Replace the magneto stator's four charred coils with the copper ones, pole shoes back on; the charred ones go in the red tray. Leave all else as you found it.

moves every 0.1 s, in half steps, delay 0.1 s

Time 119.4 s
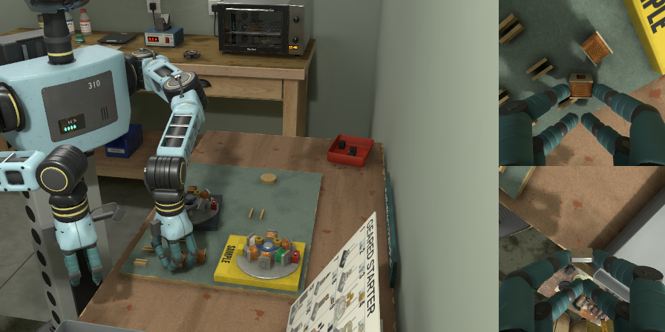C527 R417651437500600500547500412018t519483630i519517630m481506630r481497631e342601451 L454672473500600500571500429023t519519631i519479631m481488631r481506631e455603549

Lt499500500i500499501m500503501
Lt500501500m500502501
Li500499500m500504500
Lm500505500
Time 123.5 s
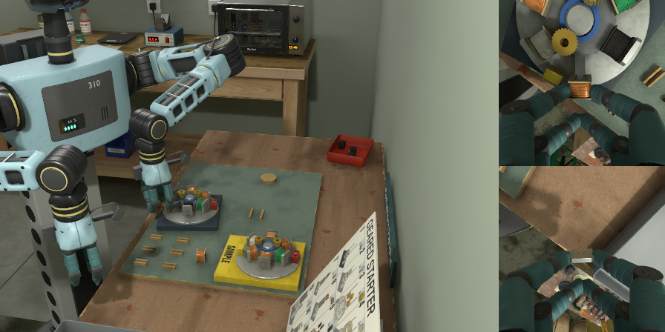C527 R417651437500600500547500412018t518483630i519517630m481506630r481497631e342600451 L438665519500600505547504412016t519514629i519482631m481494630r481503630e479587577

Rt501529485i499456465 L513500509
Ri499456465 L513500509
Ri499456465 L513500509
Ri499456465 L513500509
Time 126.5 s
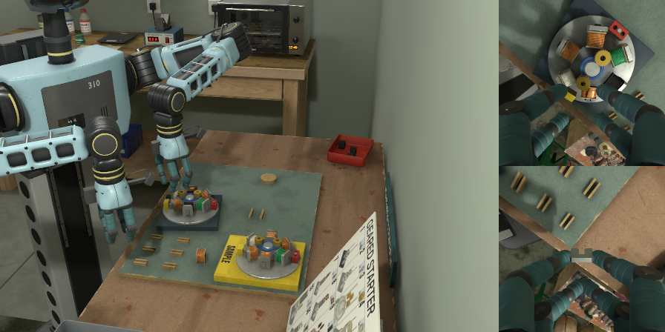C527 R428651476500600500547500412018t519483630i519517630m481506630r481497631e357599454 L452652532500600503560502420029t518523631i519477631m481477631r481523631e484582603

R543498666i499456465 L608488619496454498500
R543498664i499456465 L601490612498456498500
R540502656i499456465 L582494591500464498500
R535508644i499456465 L563496568500472498500
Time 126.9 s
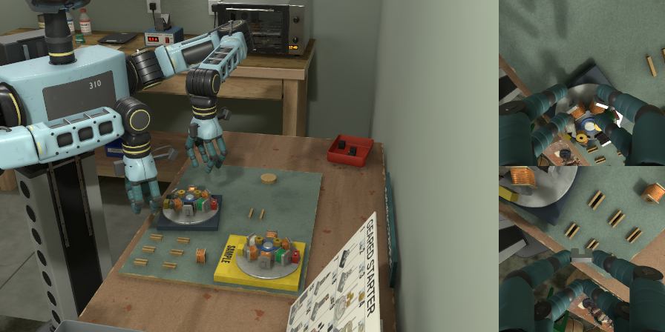C527 R435651500500600499547499412018t519483630i519517630m481506630r481497631e371599459 L469650549499600500577500436029t518523631i519477631m481477631r481523631e484587624

R525520609504500498500i499456465 L537498542502484498500
R514534567i499456465 L517498521
R506532530i499456465
Ri499456465
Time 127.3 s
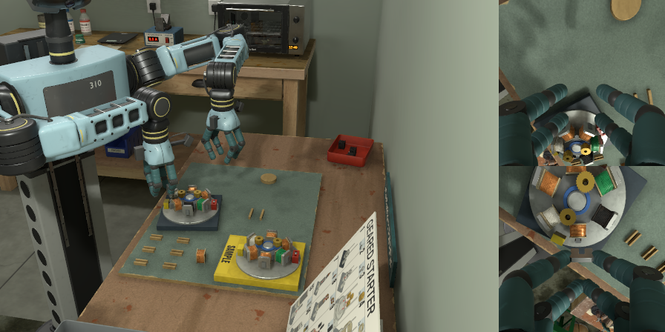C527 R441654521500600500547500412018t519483630i519517630m481506630r481497631e384600468 L477649559500600499584500446029t518523631i519477631m481477631r481523631e481592635

Ri499456465
Ri499456465
Ri499456465
R498500500i499456465
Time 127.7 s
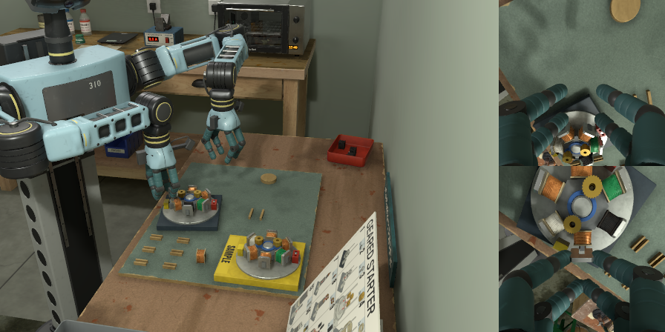C527 R441657522501600501547501412018t519483630i519517630m481506630r481497631e385601468 L477649559500600500584500446029t518523631i519477631m481477631r481523631e481592635

Ri499456465
R496500498i499456465 L496498498
R496500496i499456465 L494498496
R496500496i499456465 L494498496
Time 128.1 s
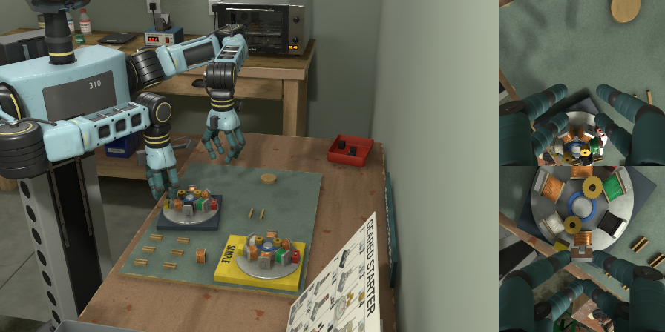C527 R441657522501600501548501412018t519483630i519517630m481506630r481497631e385601468 L477649559500600500584500446029t518523631i519477631m481477631r481523631e481592635

R496500496i499456465
Ri499456465
Ri499456465
Ri499456465
Ri499456465
R498504500i499456465
R496508500498500498500i499456465
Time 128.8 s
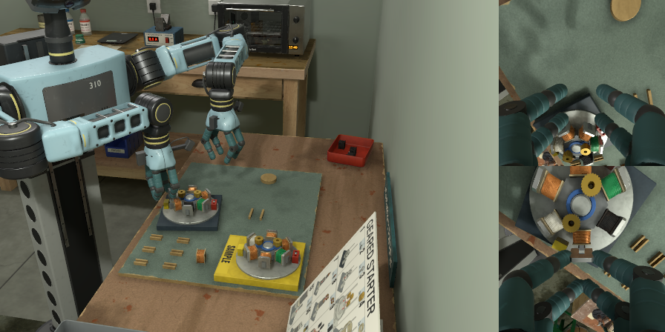C527 R441657521501600501548501412018t519483630i519517630m481506630r481497631e385601468 L477649558500600500584500446029t518523631i519477631m481477631r481523631e481592635

R496512500i499456465
R496512500i499456465
R498514500i499456465
R500514500i499456465
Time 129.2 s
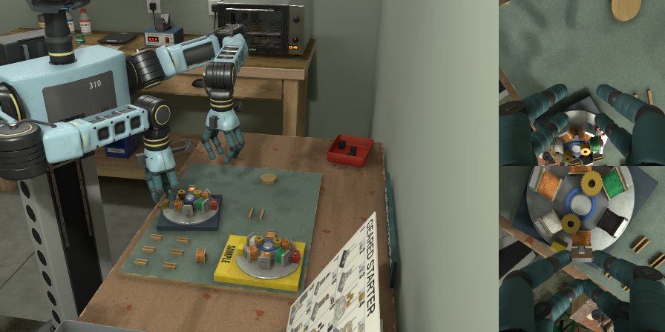C527 R441659521501600500547499412018t519483630i519517630m481506630r481497631e385602468 L477649558500600500584500446029t518523631i519477631m481477631r481523631e481592635

R500514500
R498514500
R498514500
R498514500
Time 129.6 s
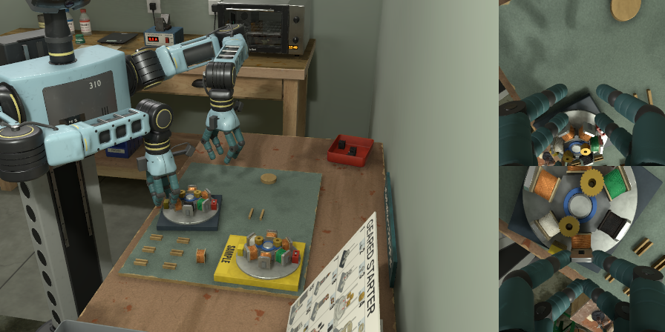C527 R441661521501600500548499412018t519483630i519517630m481506630r481497631e385603468 L477649558500600500584500446029t518523631i519477631m481477631r481523631e481592635

R498514500
R498514500
R496514500
R496514498
